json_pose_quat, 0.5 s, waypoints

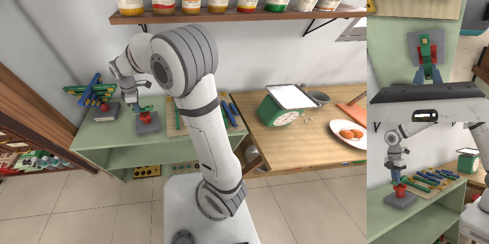R 484 334 142, 0 1 -100, -99 -13 0, 19. Base. Camera -1 142 610, 62 -7 -78, -11 -99 0
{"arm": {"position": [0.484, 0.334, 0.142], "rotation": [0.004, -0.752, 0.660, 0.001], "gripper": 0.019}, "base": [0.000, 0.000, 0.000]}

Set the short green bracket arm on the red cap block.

{"arm": {"position": [0.482, 0.334, 0.122], "rotation": [0.006, -0.752, 0.660, -0.002], "gripper": 0.000}}
